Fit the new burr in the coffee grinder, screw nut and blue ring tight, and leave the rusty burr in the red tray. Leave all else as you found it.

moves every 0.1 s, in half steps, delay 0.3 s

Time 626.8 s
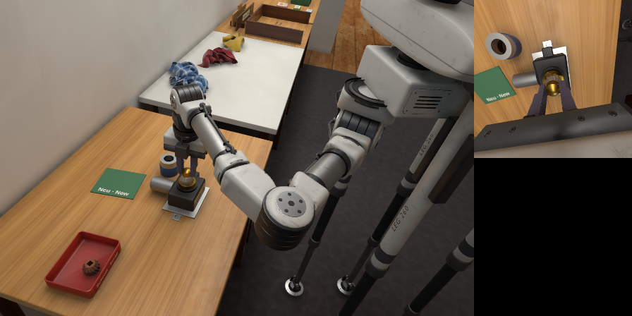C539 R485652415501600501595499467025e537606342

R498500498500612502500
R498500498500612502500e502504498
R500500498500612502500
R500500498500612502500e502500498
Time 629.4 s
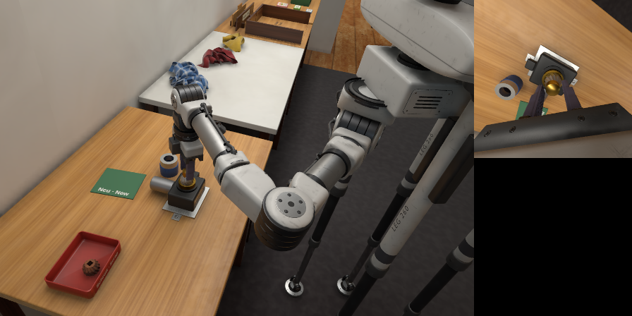C539 R485652415500600500562500421035e537607342

R500500500500394498500
R500500500500394498500e498494502
R500500500500394500500
R500500500500394500500
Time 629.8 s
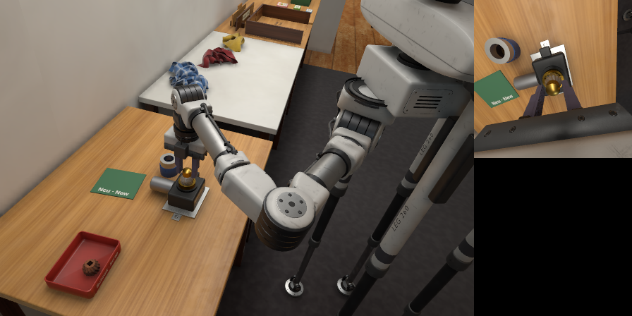C539 R485652415500600500598500478035e537606342

R500498500500394500500e500498500
R500500500500394500500
R500500500500394500500e503492496
R500502500502394500500
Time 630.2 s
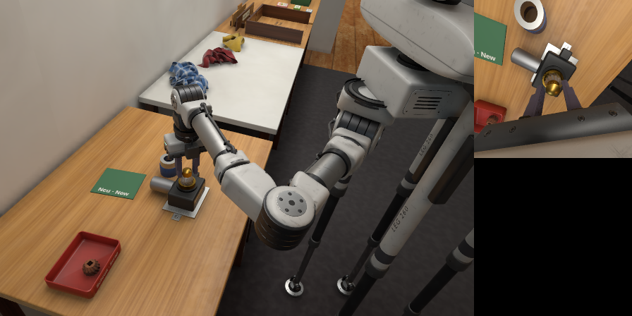C539 R485652415500600500579500561035e537606342

R500500500500394500500
R500500500500394498500e498494502
R500500500502394498500
R500500500502394500500
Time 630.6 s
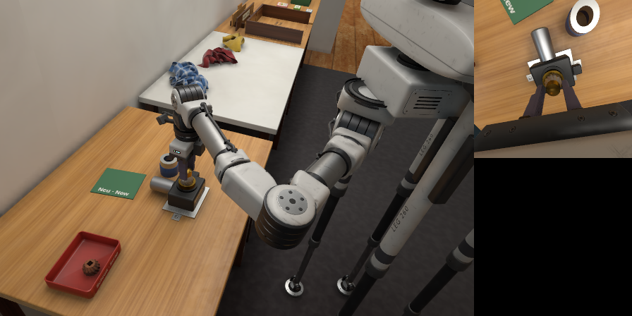C539 R485652414500600500523500597035e537605342

R500498500500394500500e500494500
R500500500500394500500
R500500500500394500500
R500502500500394500500e500496500
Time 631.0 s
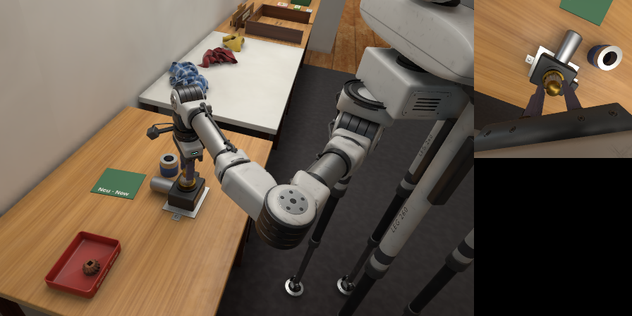C539 R485652414500600500448500585035e537605342

R498500500500396500500
R500500500500410500500e500496500
R500500500500428498465
R500500500500456500500
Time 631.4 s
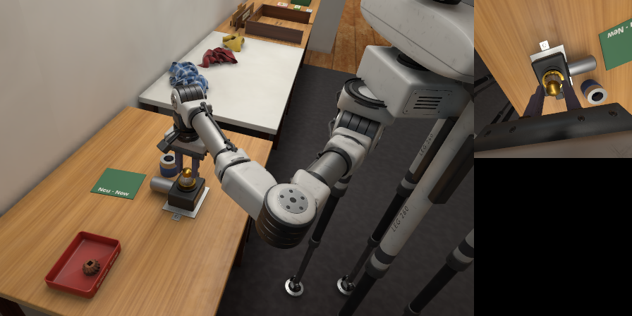C539 R485652414500600500401500514035e537604342

R500500500500486500500
R502500500500526500500e500496500
R500500500500558500500
R500500500500586500500e500502500
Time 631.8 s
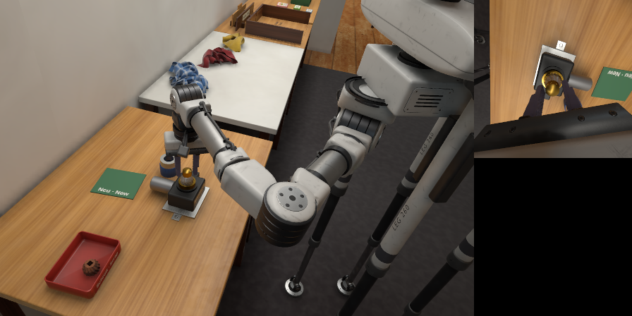C539 R485652415500600500404500471034e537604342

R500500500500604500500
R500500500500612500500e500502500
R500500500500612500500
R500500500500612500500e500502500
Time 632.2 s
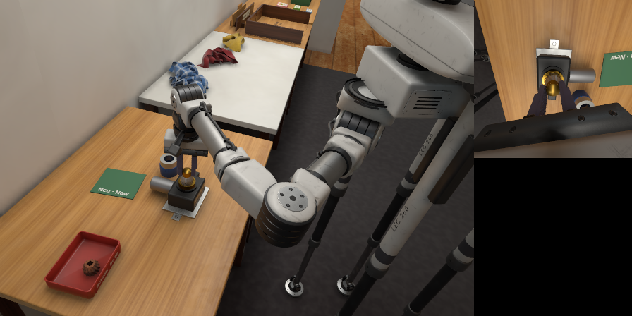C539 R485652415500600500400500508024e537604342

R500500500500612500500
R500500500500612500500e500502500
R500500500500612500500
R500500500500612500500e500500500
